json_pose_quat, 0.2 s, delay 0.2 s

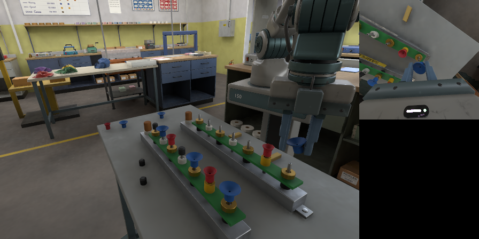R 525 300 129, 1 0 -100, -39 92 0, 29. Base. Camera 887 411 326, -58 -71 -40, -77 64 -4
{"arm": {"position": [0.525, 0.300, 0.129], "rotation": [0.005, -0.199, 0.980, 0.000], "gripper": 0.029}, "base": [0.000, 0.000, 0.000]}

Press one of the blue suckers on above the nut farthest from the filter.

{"arm": {"position": [0.525, 0.299, 0.127], "rotation": [0.009, -0.197, 0.980, -0.017], "gripper": 0.023}, "base": [0.000, 0.000, -0.001]}
